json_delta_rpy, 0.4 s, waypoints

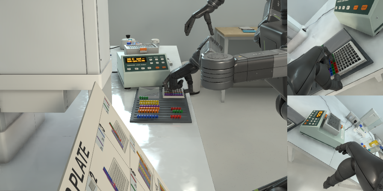R 344 -343 1059, 0 0 -100, 100 0 0, 96, tips 15 -12 123, 21 106 124, 4 106 125, -13 107 122, -28 104 102. L 463 9 866, 7 0 -100, -100 -1 -7, 27, tips 16 -17 106, 17 -75 107, 6 -43 69, -10 -41 61, -21 -40 55. Base. Camera 538 1297 1280, 5 -95 -31, -100 -4 -1

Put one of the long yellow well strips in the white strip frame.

{"right": {"position": {"x": 0.1, "y": 0.1, "z": 0.0}, "thumb": {"thumb_x": -0.1, "thumb_y": 0.0, "thumb_z": 0.0}}, "left": {"position": {"x": 0.5, "y": -0.9, "z": 28.3}, "rotation": {"roll": 0.5, "pitch": 4.0, "yaw": -1.0}, "grip": 0.28, "thumb": {"thumb_x": 0.2, "thumb_y": -0.3, "thumb_z": -0.5}, "index": {"index_x": -1.0, "index_y": -0.3, "index_z": 0.1}, "middle": {"middle_x": 0.0, "middle_y": 0.0, "middle_z": 4.0}, "ring": {"ring_x": 0.0, "ring_y": 0.0, "ring_z": 2.0}, "little": {"little_x": 0.0, "little_y": 1.0, "little_z": 3.0}}}
